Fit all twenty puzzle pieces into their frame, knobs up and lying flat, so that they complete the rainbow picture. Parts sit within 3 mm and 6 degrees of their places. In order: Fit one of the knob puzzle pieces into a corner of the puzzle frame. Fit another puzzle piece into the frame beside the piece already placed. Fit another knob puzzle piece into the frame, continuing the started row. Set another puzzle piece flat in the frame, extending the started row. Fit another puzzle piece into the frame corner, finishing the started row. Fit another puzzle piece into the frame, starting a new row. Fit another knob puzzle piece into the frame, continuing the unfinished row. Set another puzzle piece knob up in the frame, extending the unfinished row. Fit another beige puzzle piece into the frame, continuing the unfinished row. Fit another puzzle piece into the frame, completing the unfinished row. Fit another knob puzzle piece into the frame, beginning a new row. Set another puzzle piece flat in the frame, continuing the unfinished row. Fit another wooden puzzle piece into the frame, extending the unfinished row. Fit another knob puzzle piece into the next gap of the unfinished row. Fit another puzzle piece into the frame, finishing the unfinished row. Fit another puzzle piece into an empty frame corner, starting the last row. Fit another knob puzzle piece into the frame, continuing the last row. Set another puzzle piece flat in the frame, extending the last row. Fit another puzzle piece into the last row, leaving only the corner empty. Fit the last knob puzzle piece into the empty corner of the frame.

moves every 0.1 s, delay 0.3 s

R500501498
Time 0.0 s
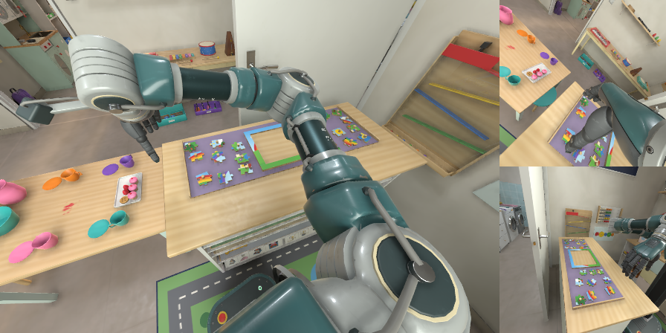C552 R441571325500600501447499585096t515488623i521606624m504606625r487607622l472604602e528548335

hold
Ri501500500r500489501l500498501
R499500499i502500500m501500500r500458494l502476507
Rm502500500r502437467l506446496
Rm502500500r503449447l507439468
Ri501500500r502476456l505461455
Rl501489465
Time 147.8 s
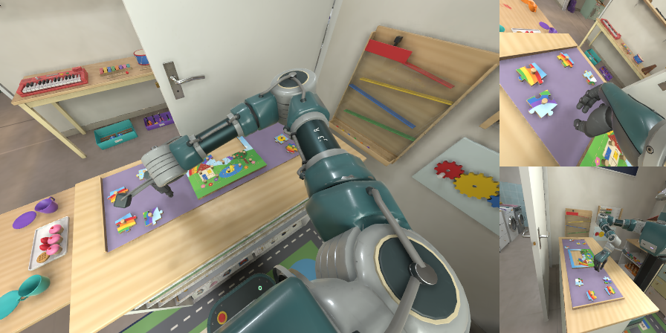C552 R434616314500600500418500558019t515530625i524564625m507564626r490540566l478539559e528548335

R494505489499497500500
R497504495
hold
hold
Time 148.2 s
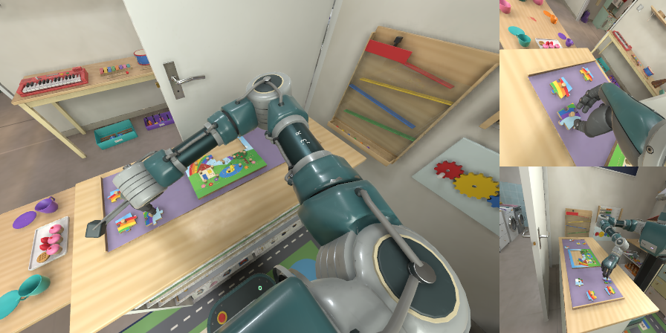C552 R426617300501600500412501548019t515530625i524564625m507564626r490540566l478539559e516550333

R500501499
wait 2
R500504498
R500507498
R499511498
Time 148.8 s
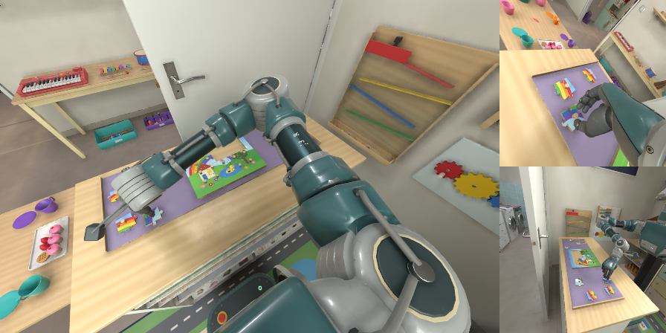C552 R426618299500600499412501547019t515530625i524564625m507564626r490540566l478539559e515551333

R499512498t500504500i500497500m500497500
R500510499t500507500i500495500m500494500
R500506499i500495500
R500503499t500506500i500495500m500494500
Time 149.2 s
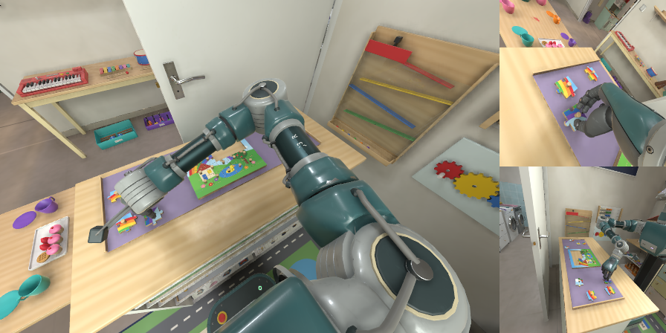C552 R425621299501600499412501548019t515530625i524564625m507564626r490540566l478539559e515552333

Rt500506500i500495500m500494500
R500501499501500500500t500501499i500495500m500499499
hold
Rt500509497i499498499m499496498r500500499l500500499
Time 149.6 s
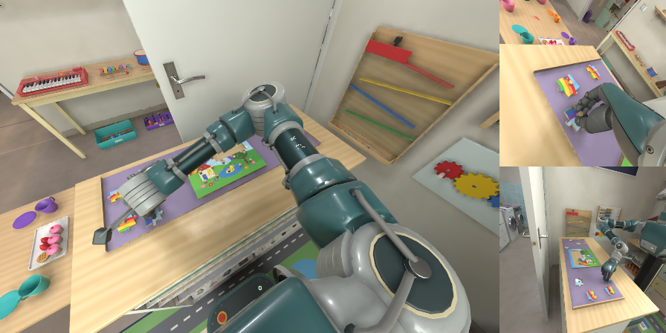C552 R425623299500600499412501547006t515537625i524558626m507558626r490540566l478539559e515554333

Rr500500497l501500498
R500499498l501500497
R500493499t501507499i499497499r500500497
R500486500r500501498l500501498
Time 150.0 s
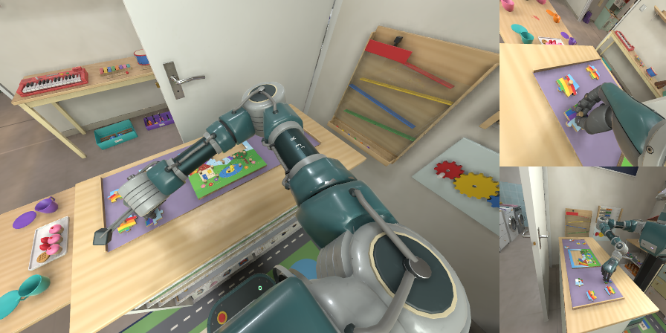C552 R426623299500600500412500548004t515537625i524556626m506557625r490540565l478539559e515554333

R503483504500504500500r500501498e506485502
R508484510500508500500e509486502
R515490521500515500500e516491504
R522496530500521500500e519495504
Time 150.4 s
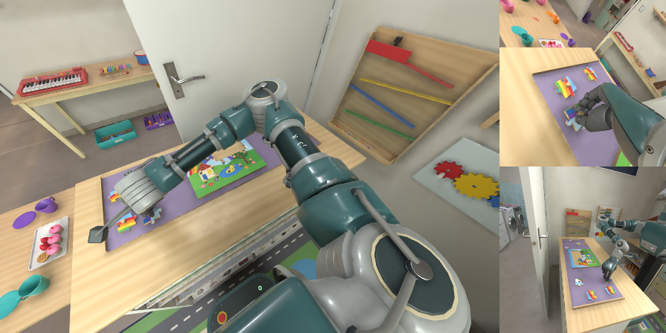C552 R426619299500600500412500548003t515539625i524557626m506556626r490541562l479540556e515553333

R527500536501526500500
R529501539501529499500
R529501541500530499500
R529501542500530499500e519499502
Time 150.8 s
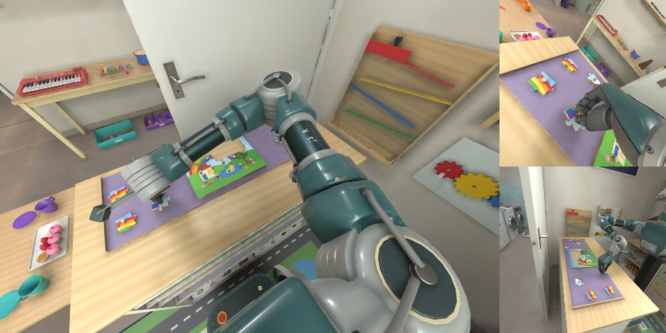C552 R433615310500600500427500569003t515539625i524557626m506556626r490541561l479540556e521549334

R530501542501530499500e519497502
R530500541501530499500
R530500541501530499500
R530501541501530499500
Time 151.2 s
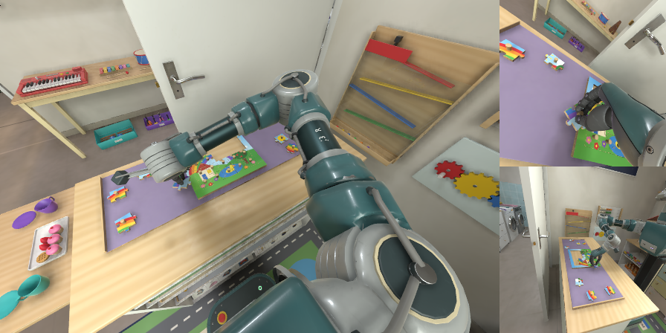C552 R446615329500600499465501594003t515539625i524557626m506556626r490541561l479540556e530549336

R530500541501529500500e513499500
R529500540501528500500
R524500534501525499500t499506498l500500499
R518501526500520499500
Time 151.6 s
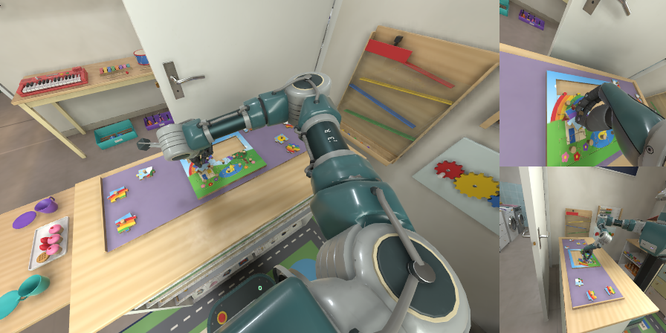C552 R460615348500600499510501600003t515539625i524557626m506556626r490541561l479540556e538550336

R512504516500513499500
R507507509501507500500
R503509503
R501509500
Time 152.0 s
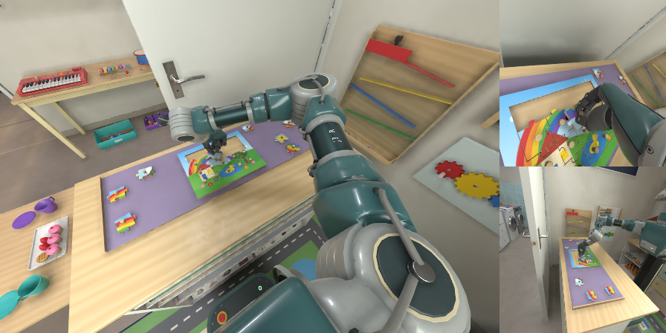C552 R470615362500600499543501590003t514539625i524557626m506557626r490541561l478540555e541551336

R500506499
hold
hold
hold
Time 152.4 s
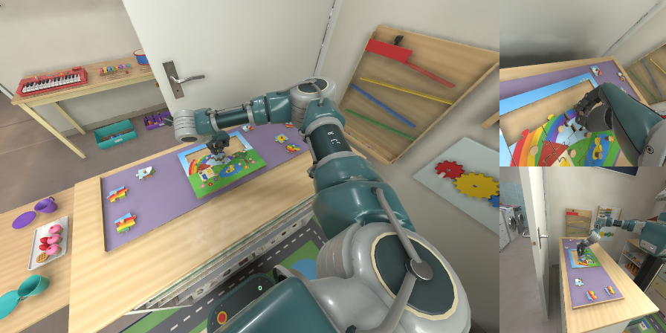C552 R471618363500600500546500589003t514538625i524557626m506557626r490541561l478540555e541553336

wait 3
R500501498500502500500
R500501497499505501500
R499502498499505501500
R499503499
R500503499500501500500
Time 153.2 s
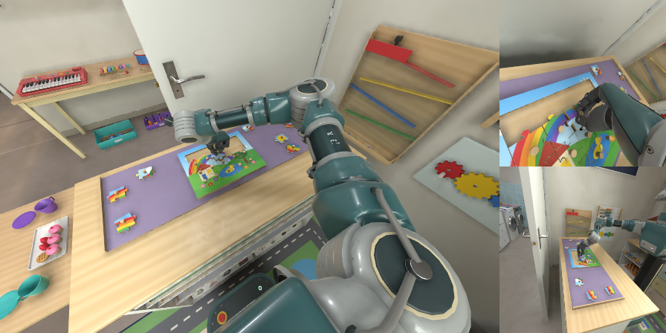C552 R471619363500600500548500588003t514538625i524557626m506557626r490541561l478540555e541553336

R500503498
R500504498
R499504499500499500500
R499504499
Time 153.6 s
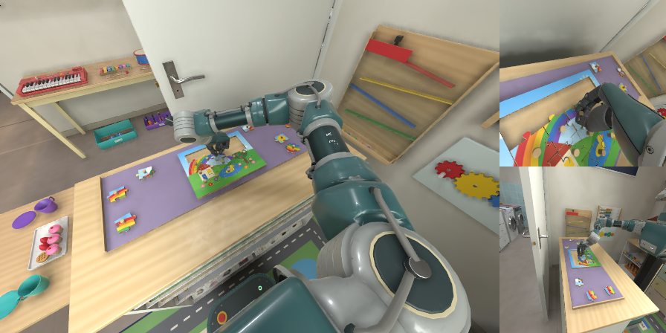C552 R471620363499600499551502586003t514538625i524557626m506557626r490541561l478540555e540554336

hold
R500502499
R500501499500499500500e501497500
Re501497500
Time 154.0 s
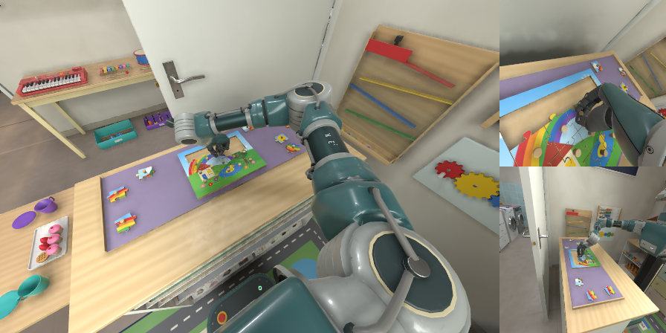C552 R471621363499600499551502586003t514538625i524557626m506556626r490541561l478540555e540555336

hold
hold
Rt500503499i500498499m500498499
Rt500501500i500500501m500499500
